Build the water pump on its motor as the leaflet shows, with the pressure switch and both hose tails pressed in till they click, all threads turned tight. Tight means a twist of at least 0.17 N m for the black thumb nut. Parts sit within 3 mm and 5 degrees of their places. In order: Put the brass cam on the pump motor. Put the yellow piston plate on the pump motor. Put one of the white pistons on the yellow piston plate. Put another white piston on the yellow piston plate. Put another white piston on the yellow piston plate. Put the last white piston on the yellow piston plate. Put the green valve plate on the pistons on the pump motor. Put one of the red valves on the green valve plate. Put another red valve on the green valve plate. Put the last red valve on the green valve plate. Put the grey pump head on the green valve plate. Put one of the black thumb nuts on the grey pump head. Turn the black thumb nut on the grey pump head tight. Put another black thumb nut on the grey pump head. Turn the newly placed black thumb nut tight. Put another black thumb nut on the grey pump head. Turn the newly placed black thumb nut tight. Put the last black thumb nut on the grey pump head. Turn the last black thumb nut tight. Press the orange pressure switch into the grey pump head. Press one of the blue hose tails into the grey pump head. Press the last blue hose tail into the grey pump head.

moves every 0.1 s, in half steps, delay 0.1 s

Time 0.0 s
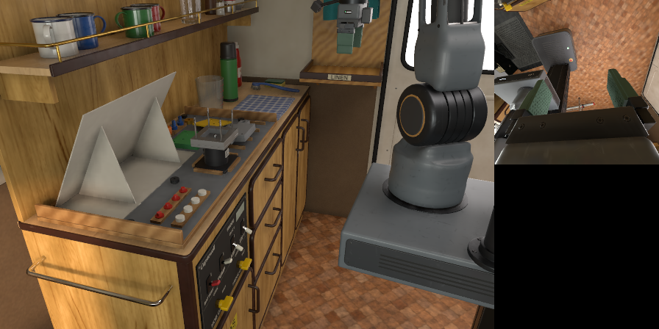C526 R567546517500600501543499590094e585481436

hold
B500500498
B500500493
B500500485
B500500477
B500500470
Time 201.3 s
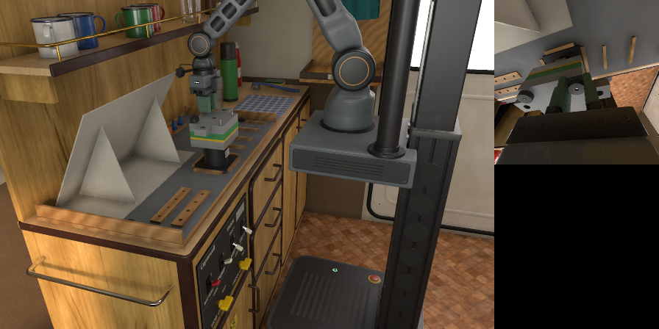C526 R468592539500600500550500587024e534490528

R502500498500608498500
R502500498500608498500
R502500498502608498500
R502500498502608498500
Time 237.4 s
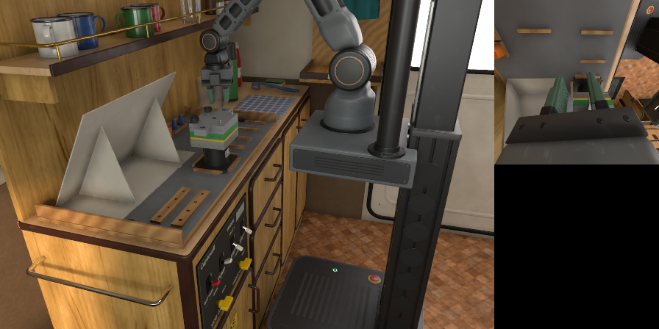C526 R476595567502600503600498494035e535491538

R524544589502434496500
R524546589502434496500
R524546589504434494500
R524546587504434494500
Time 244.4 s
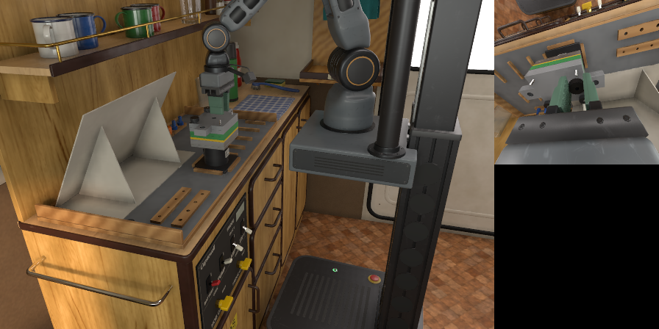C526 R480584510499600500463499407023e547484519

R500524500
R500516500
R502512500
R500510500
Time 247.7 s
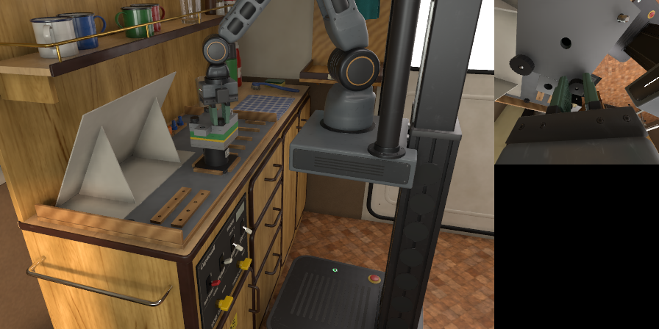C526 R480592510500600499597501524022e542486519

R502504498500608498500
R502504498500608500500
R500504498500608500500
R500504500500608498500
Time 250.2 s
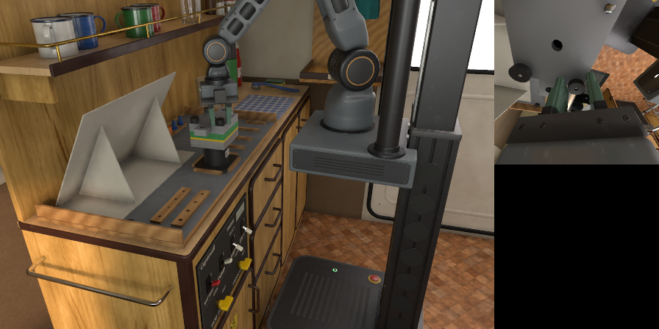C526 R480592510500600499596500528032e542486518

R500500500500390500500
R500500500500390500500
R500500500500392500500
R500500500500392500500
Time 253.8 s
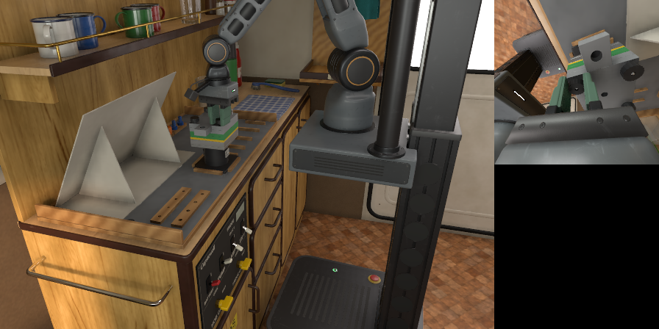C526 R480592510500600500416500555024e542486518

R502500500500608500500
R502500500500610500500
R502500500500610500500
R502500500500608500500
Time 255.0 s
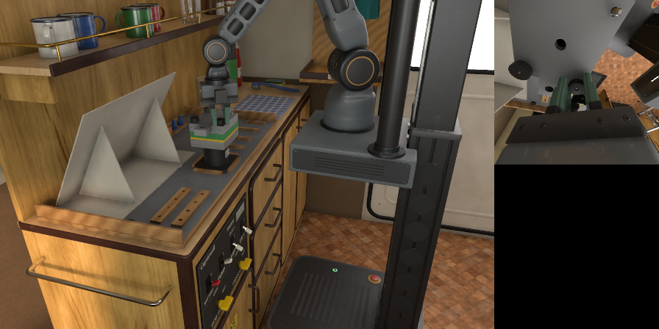C526 R480592510500600499599500514024e542486518

R502500500500608498500
R502500500502608500500
R502500500502610498500
R502500500500610500500
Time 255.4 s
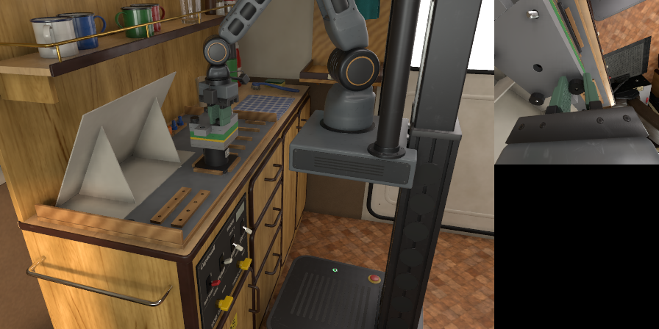C526 R480592510499600499579500438024e542486518

R500500500500602500500
R500500500500564500500
R500500500500524500500
hold
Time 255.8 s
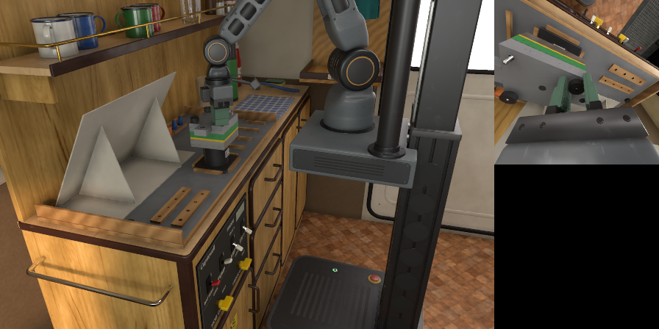C526 R480592510499600500531500405024e542486518

hold
R500500500500500500510
R500500500500500500508
hold
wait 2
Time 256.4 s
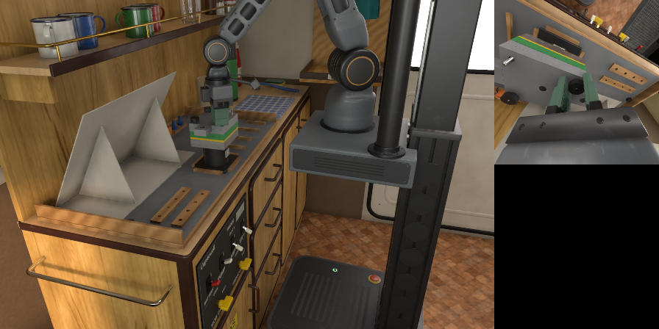C526 R480592510499600500531500405028e542486518

hold
R500500500500492500500
R500500500500454500500
R500500500500414500500
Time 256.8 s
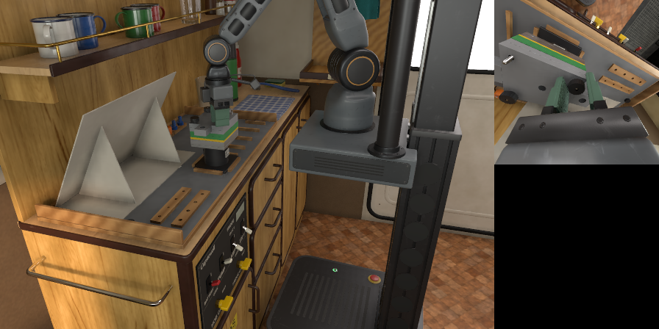C526 R480592510499600500537500407032e542486518

R500498500500396500500
R500498500500392500500
R500500500500390500500
R500502500500390498500
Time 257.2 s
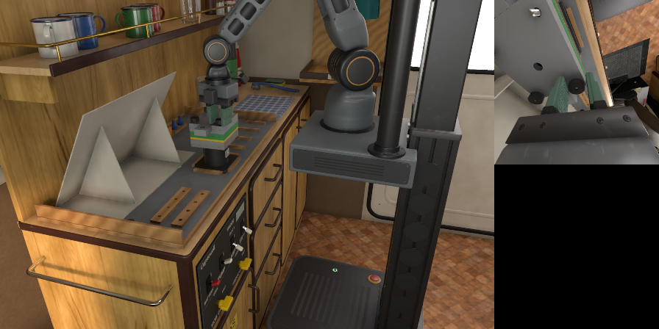C526 R480592510499600500591500458032e542486518

R500500500498392498500
R500500500498392500500
R500500502500390500500
R500500502500390500500
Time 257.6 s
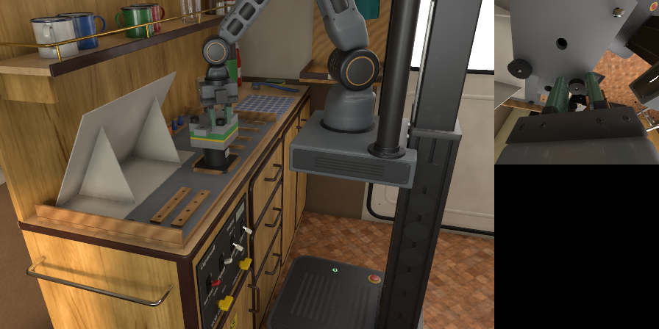C526 R480592510500600499593500537032e542486518

R500500500498392500500
R500500500498392500500
R500500500500390500500
R500500500500390500500
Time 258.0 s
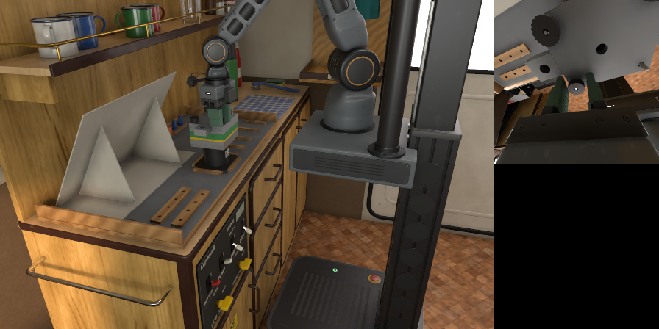C526 R480592510501600500538500593032e542486518

R500500500500392500500
R500500500500392500500
R500500500500390500500
R500500500500390500500
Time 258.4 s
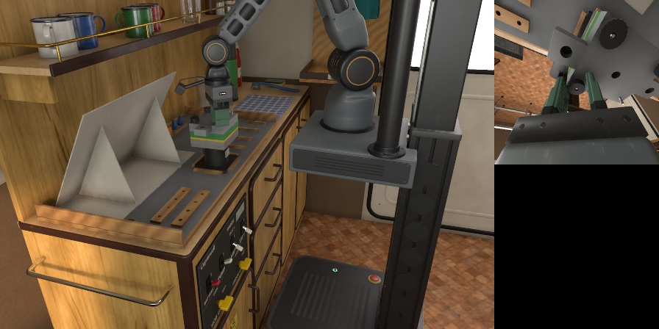C526 R480593510500600501459500591032e542486518

R500498500500392500500
R500498500500392500500
R500500500500390500500
R500500502498390498500
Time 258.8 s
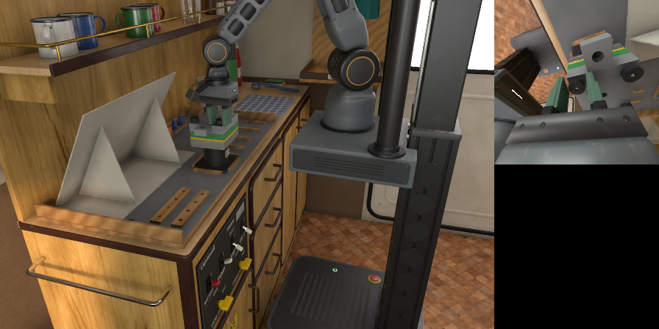C526 R480592510500600501406499534032e542486518

R500500502500392498500
R500500500500392500500
R502500498498390500500
R500500500498398500500
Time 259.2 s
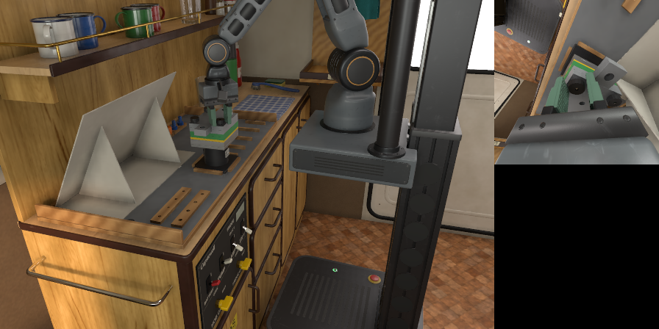C526 R480592510500600501411500455032e542486518

R500500502500436500500
R500500500500476500500
hold
hold
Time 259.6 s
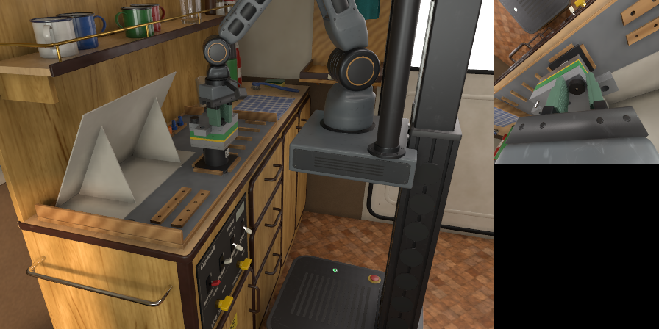C526 R480592510499600500435500424032e542486518

R500500500500502500487
hold
hold
hold
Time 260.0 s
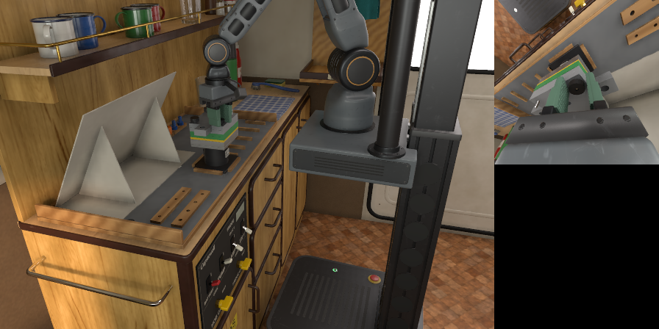C526 R480592510499600500434500425029e542486518

hold
hold
R500500502500506500494
R500500502500544500500
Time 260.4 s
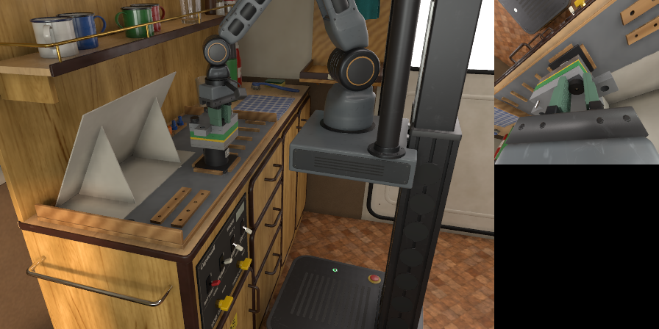C526 R480592510499600500434500425024e542486518

R500500502500586500500
R500500502502606500500
R500500502502608500500
R500500502502608500500
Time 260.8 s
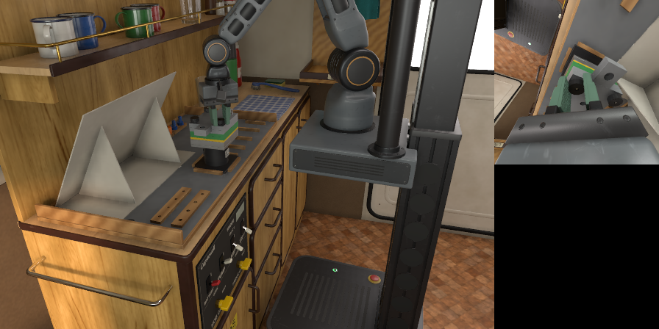C526 R480592510500600500403500477024e542486518

R500500502502610500500
R502500502502610500500
R502500502500608500500
R502500502500608500500
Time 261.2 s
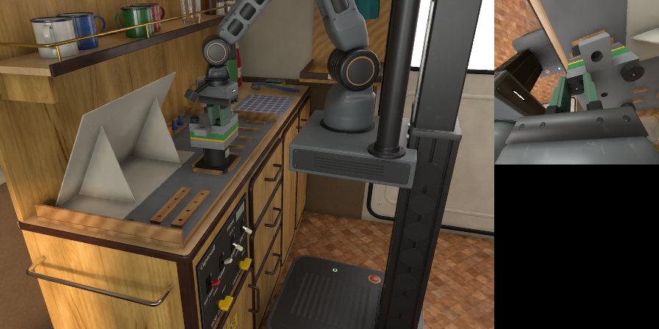C526 R480592510500600501416500554024e542486518

R502500502502610500500
R502500502502610500500
R502500500500608500500
R502500500500608500500
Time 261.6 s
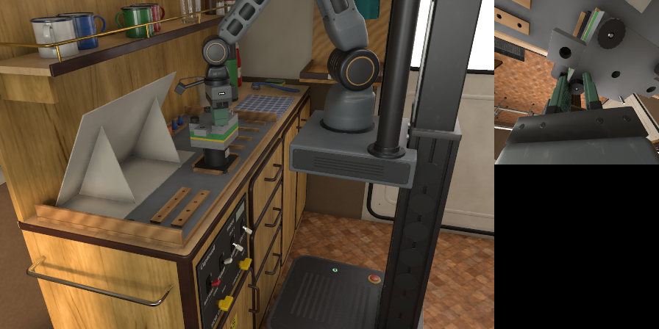C526 R480592510500600500481500598024e542486518

R502500500502610500500
R502500500502610500500
R502500500502608500500
R502500500500608500500
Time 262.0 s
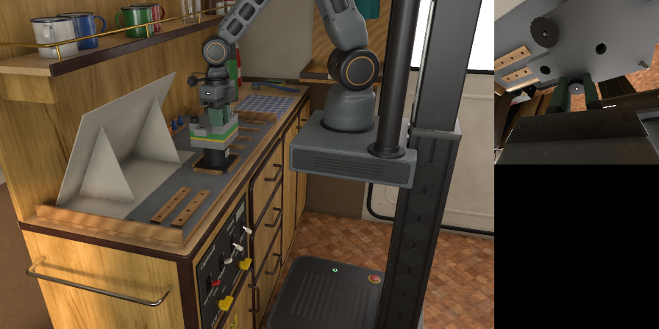C526 R480592510500600500558500582024e542486518

R502500500500610500500
R502500500502610500500
R502500500502608500500
R502500500500608500500
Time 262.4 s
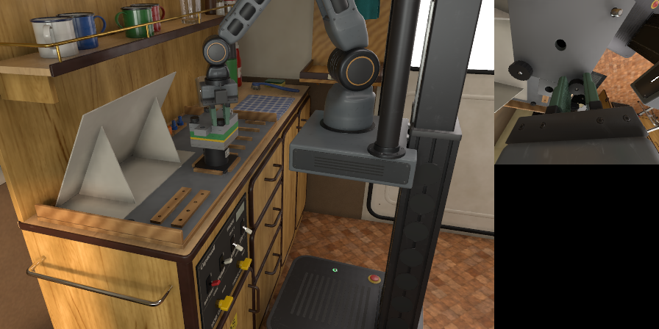C526 R480593510500600499599500515024e542486518

R502500500500610500500
R500500500500610500500
R500500500500608500500
R500500500500608500500
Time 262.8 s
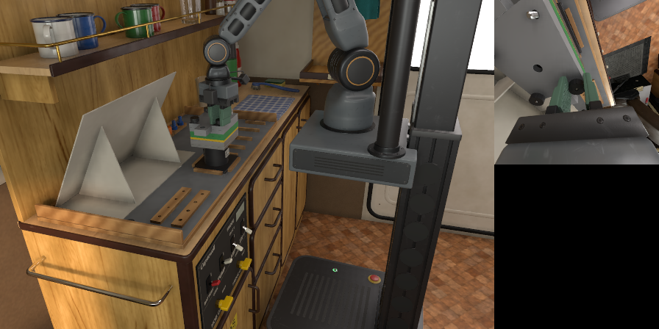C526 R480593510499600499579500439024e542486518

R500500500500602500500
R500500500500566500500
hold
hold
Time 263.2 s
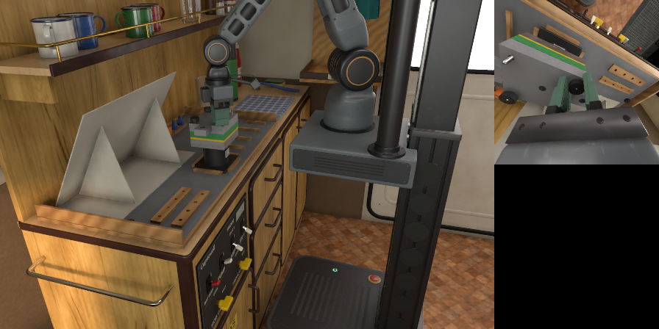C526 R480593510499600500532500405024e542486518

hold
R500500500500500500510
R500500500500500500508
hold
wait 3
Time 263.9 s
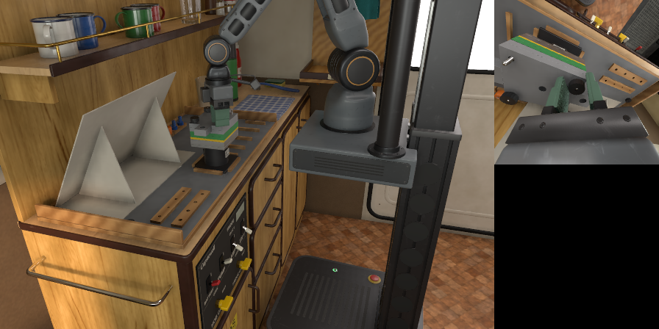C526 R480593510499600500532500405032e542486518

R500500500500476500500
R500500500500434500500
R500500500500402500500
R500500500500392500500
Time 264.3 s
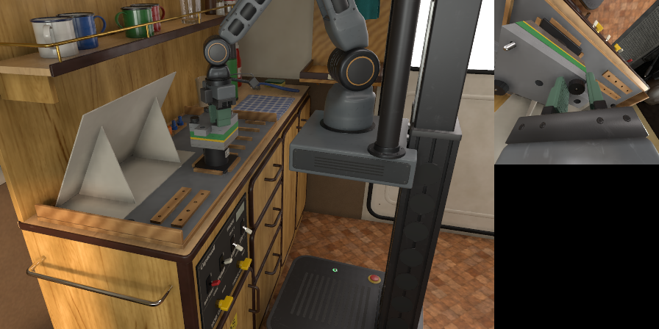C526 R480593510499600500560500420032e542486518

R500500500500392498500
R500500500500392498500
R500500500498390500500
R500500500498390500500
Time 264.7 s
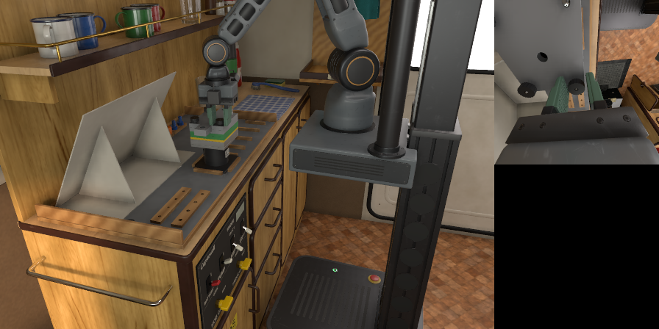C526 R480593510500600500599500487032e542486518

R500500502500392500500
R500500500500392500500
R500500500498390500500
R500500500498390500500
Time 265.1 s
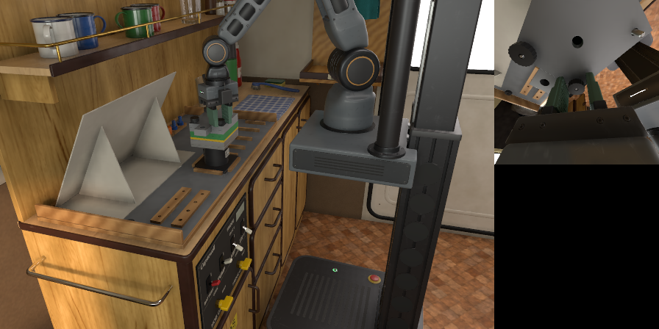C526 R480593510500600500578500563032e542486518

R500500500500392500500
R500500500500392500500
R500500500500390500500
R500500502500390500500
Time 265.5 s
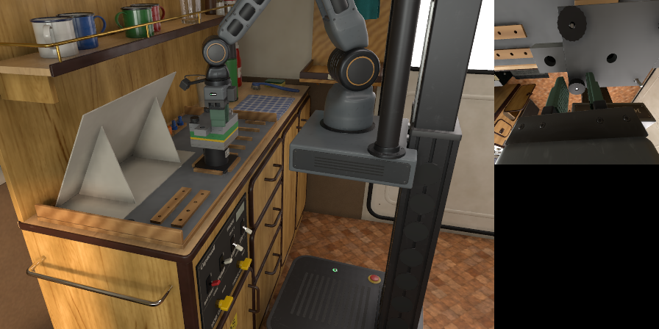C526 R480593510501600500508500600032e542486518

R500498500500392500500
R500498500500392500500
R500500500500392500500
R500500500500392500500
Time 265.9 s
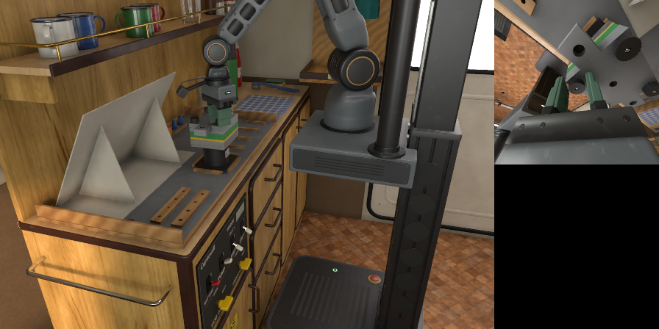C526 R480592510500600501434499575032e542486518

R500500500500390500500
R500500500500390498500
R500500500500392498500
R500500500498392500500
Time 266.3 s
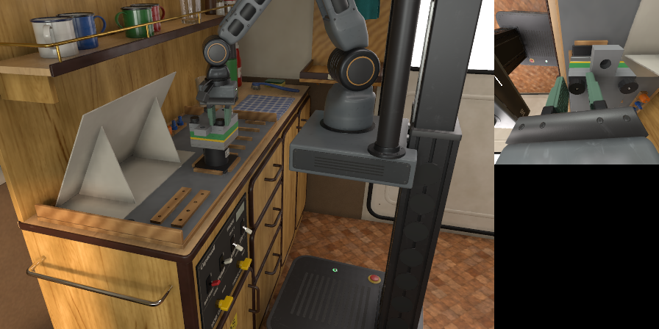C526 R480593510500600501400500504032e542486518

R500500502498392500500
R500500502500392500500
R500500500500414500500
R502500500500458500500
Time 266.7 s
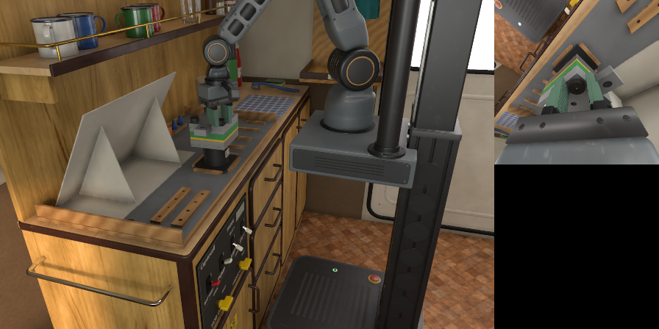C526 R480593510499600501427500432032e542486518

R500500500500490500500
R500500500
R500500500500500500500
hold
hold
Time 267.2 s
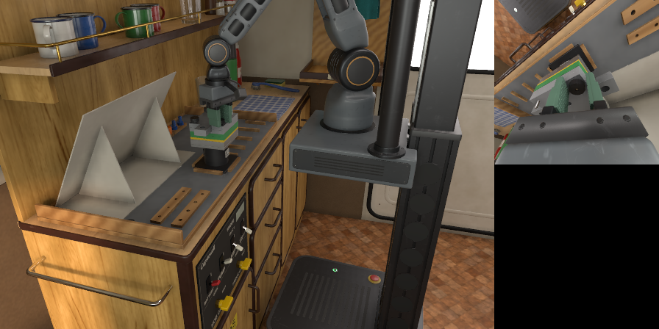C526 R480593510499600501434500425032e542486518

R500500500500500500488
hold
hold
hold
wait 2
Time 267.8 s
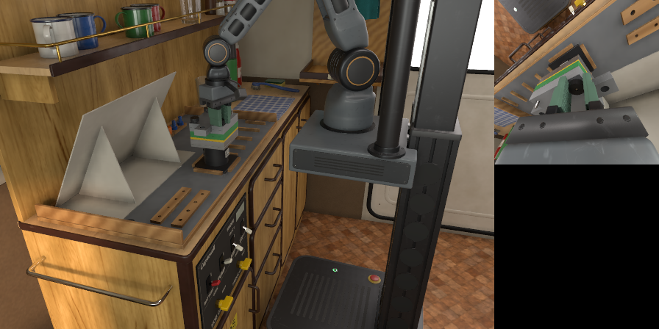C526 R480593510499600501434500425023e542486518

R500500500500524500495
R500500500500568500500
R500500500500598500500
R500500502500606500500
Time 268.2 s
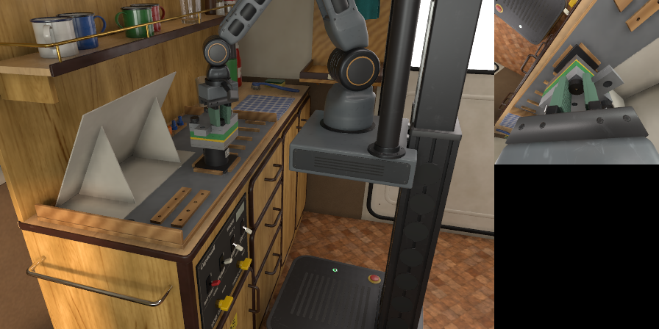C526 R480593510499600501414500450022e542486518

R500500502500608500500
R500500502500610500500
R500500502502610500500
R502500502502610500500
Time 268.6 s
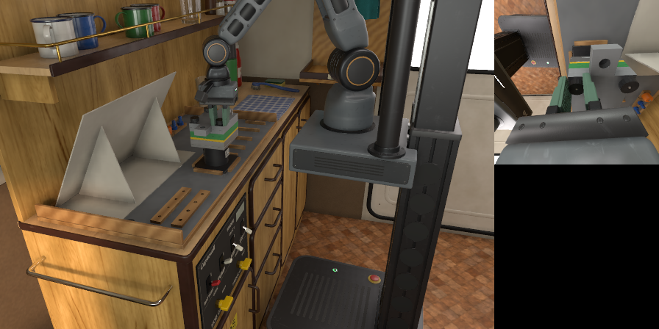C526 R480593510500600500404500527022e542486518

R502500502502608500500
R502500502502608500500
R502500502502610500500
R502500500500610500500
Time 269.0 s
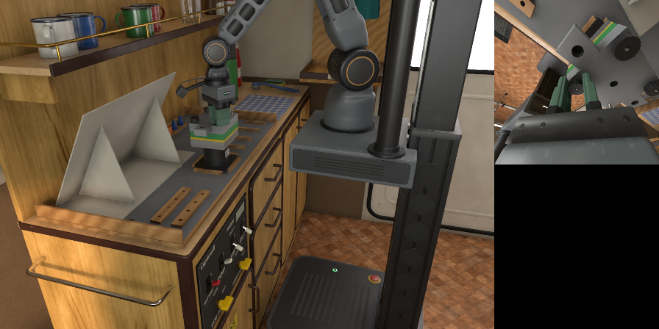C526 R480593510500600500453500588022e542486518

R502500500502608500500
R502500500502608500500
R502500500500610500500
R502500500500610500500
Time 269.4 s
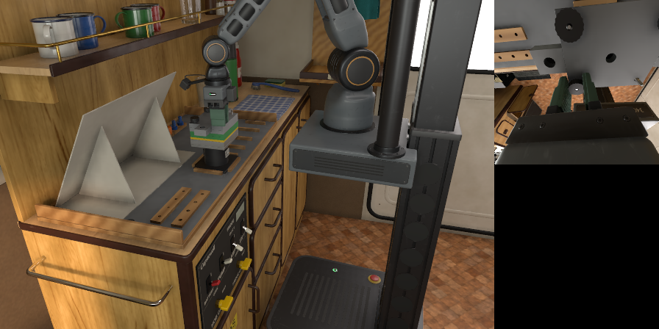C526 R480593510500600500531500595022e541486518

R502500500502608500500
R502500500502608500500
R502500500502610500500
R502500500500610498500
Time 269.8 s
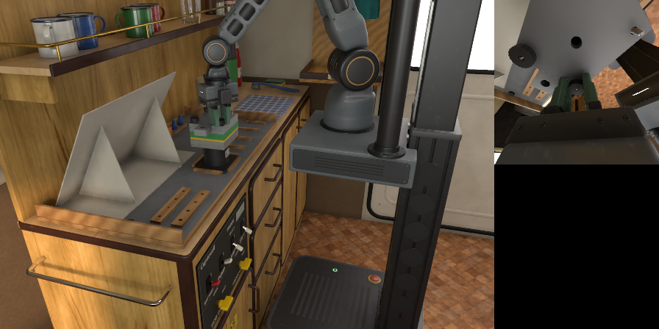C526 R480593510500600499590500543022e542486518

R502500500500608498500
R502500500502608500500
R502500500502610498500
R500500500500610498500
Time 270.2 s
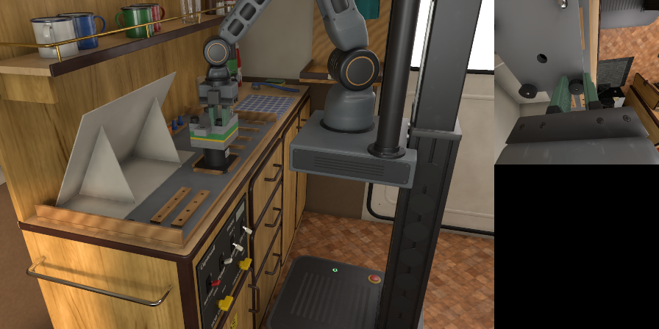C526 R480593510499600499594500465022e542486518

R500500500500608500500
R500500500500608500500
R500500500500586500500
R500500500500542500500
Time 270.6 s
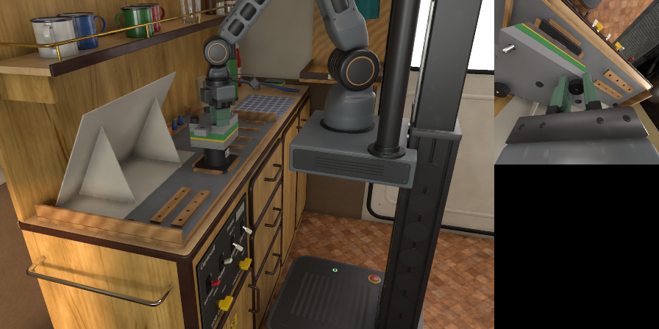C526 R480593510499600499541500409022e542486518

hold
R500500500500502500500
hold
hold
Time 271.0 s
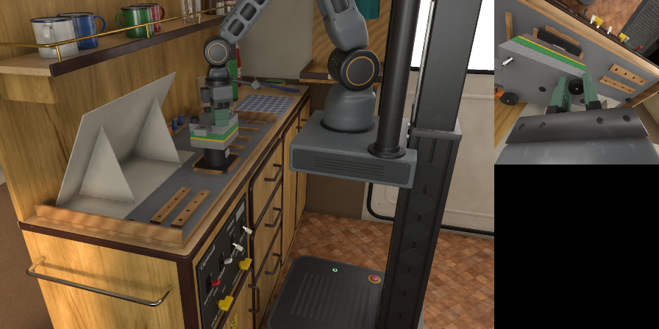C526 R480593510499600499531500405022e542486518

R500500500500500500510
hold
hold
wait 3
R500500500500474500500
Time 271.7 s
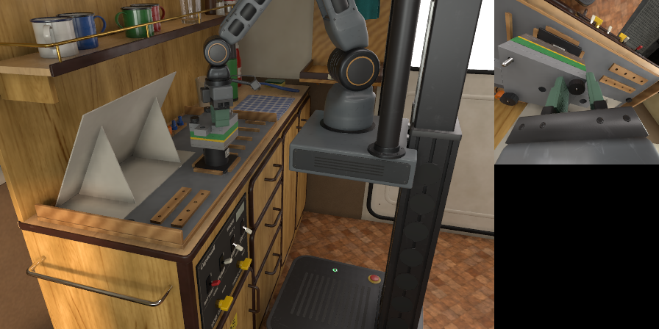C526 R480593510499600499531500405032e542486518

R500500500500432500500
R500500500500402500500
R500500500500394500500
R500500500500392500500
